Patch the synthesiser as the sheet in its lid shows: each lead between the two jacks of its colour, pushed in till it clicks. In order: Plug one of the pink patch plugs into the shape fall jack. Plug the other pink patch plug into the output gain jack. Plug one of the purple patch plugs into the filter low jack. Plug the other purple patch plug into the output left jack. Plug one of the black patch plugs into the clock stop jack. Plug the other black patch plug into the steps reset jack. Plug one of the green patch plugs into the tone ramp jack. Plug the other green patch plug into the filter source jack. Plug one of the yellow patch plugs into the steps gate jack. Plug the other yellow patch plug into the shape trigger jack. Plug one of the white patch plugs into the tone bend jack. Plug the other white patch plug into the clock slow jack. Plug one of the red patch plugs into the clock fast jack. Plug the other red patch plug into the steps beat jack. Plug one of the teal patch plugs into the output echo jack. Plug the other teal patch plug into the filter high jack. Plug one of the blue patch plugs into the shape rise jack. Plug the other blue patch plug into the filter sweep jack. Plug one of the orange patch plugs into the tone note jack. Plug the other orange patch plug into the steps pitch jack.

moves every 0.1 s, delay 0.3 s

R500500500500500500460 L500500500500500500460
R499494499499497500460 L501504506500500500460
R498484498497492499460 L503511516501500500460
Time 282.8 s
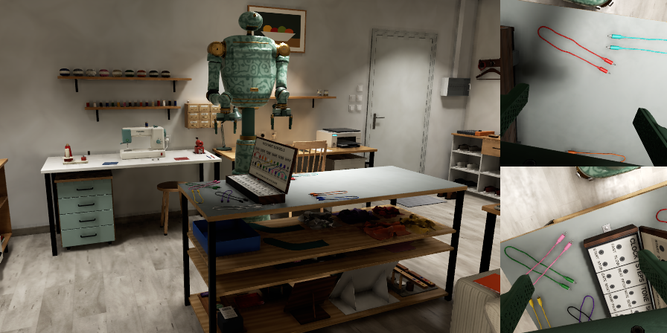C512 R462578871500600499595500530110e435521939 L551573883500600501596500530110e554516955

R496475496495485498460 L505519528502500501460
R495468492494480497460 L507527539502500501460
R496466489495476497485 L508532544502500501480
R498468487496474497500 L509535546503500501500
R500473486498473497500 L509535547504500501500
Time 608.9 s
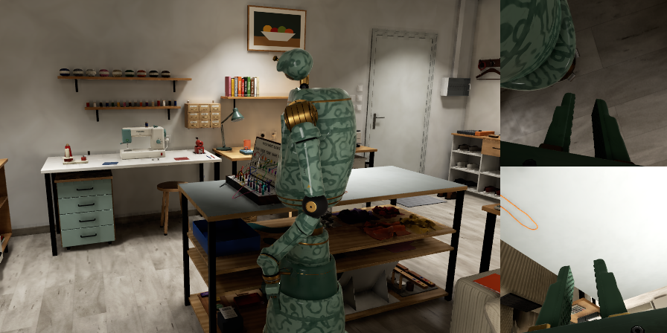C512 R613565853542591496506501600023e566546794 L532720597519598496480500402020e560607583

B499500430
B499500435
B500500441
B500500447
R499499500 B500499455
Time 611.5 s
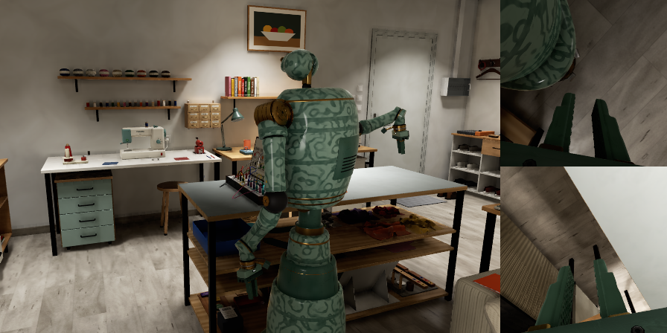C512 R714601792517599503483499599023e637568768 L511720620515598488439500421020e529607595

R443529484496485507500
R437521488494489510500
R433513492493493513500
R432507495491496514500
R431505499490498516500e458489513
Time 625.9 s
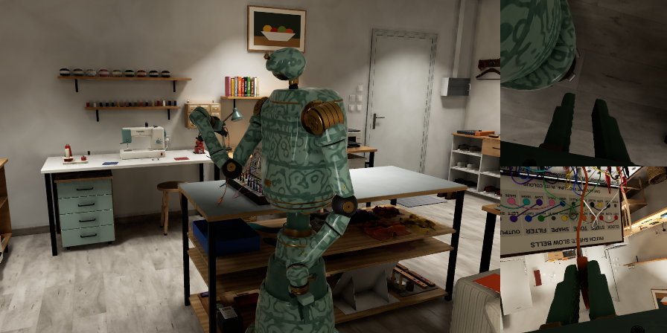C512 R474570744551546573418500557010e489597675 L560720581518598508540500408020e591607586

R519534546495515506500e486501531
R519530549495514506500
R519528550495514507500
R518527551496514507500
R518527551497514507500
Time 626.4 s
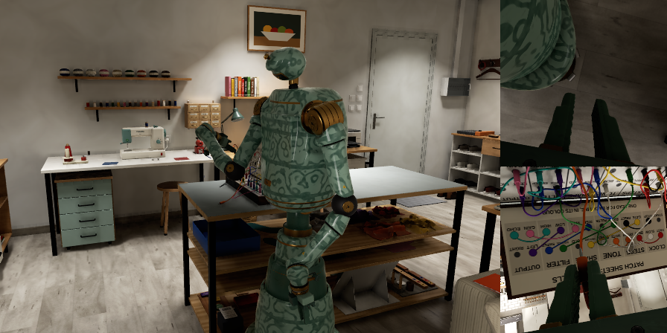C512 R485592766565555552438500578010e485598689 L560720581518598508540500408020e590607586

R518528551497513507500
R518529551498513508500e496490553
R518530550498513508500e501488555
R517532548498513508500e505484555
R515535545499512507500
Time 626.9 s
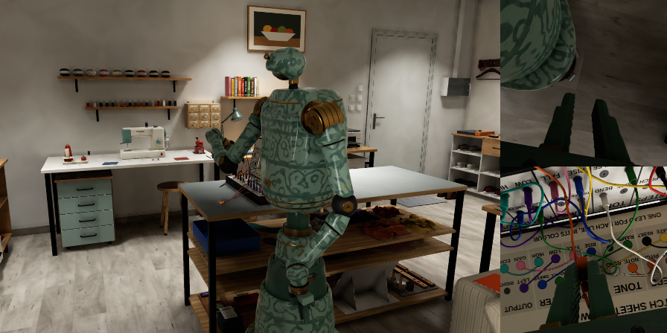C512 R495609794570566528462501593010e478594715 L560720581518598508540500408020e591607586

R513536540500510507500
R509531527500506505500
R504522515500503503500
R500511507
R499503502
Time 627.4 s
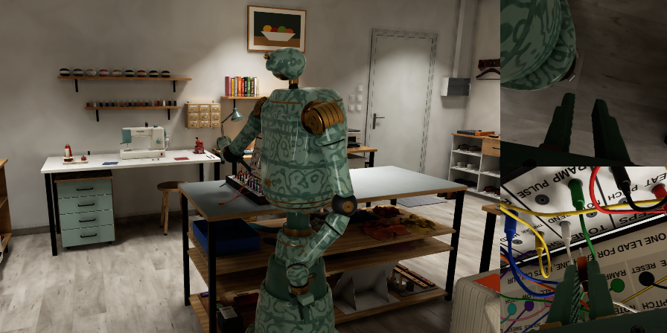C512 R504628817566575509485501599010e483586742 L560720581518598508540500408020e590607586

hold
hold
hold
hold
hold
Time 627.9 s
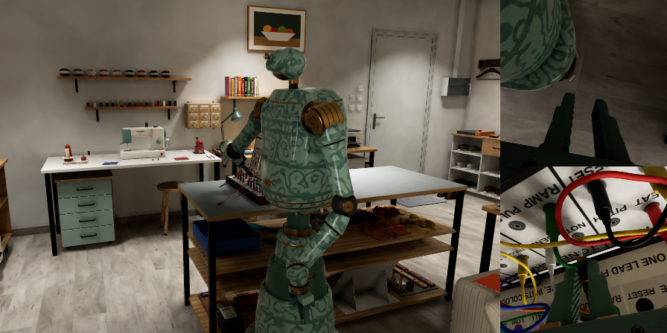C512 R504633819565576509486500599010e484585744 L560720581518598508540500408020e590607586

hold
hold
hold
R501502500
R501503500
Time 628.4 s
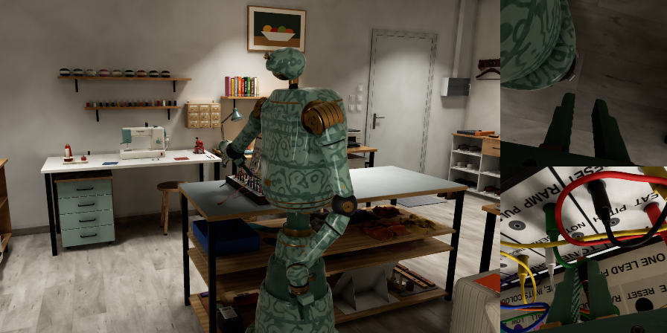C512 R504633819565576509486500599010e484585744 L560720581518598508540500408020e590607586

R500504500
R500504500
R500503500
R500503500
R500504500
